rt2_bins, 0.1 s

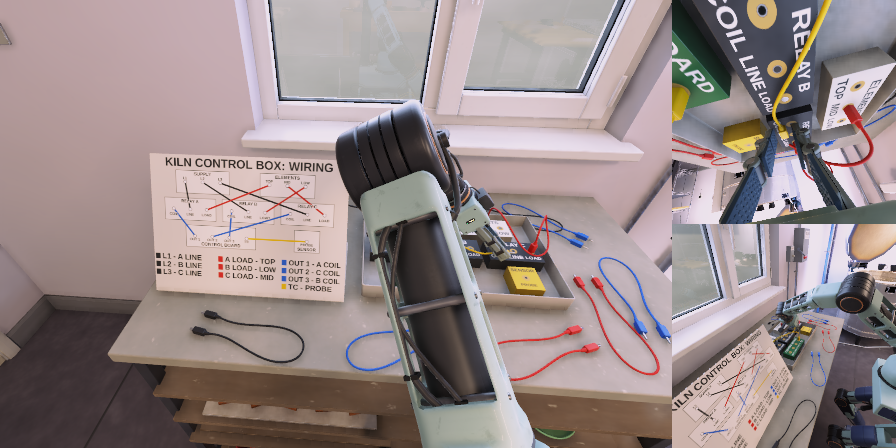R 594 -188 60, 2 -68 -73, 100 2 0, 26. Base. Camera 4 142 588, 77 6 -63, 8 -100 0

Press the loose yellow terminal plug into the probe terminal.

0 128 128 130 128 128 128 225 128 128 128
